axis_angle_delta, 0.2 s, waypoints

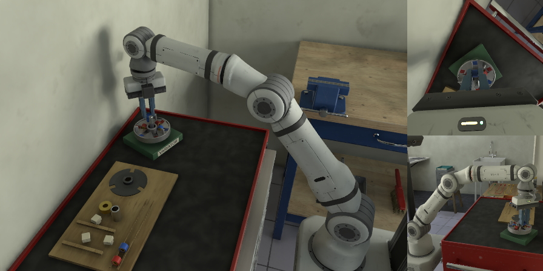R 678 -104 88, 0 0 -100, -80 -60 0, 14. Base. Camera 272 709 708, 21 -75 -62, -96 -28 0

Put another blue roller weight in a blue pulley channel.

position: -0.1 -0.1 -1.4; rotation: -0.48 -0.75 0.45 0.3; gripper: 1.0
base: 0.0 0.0 0.0
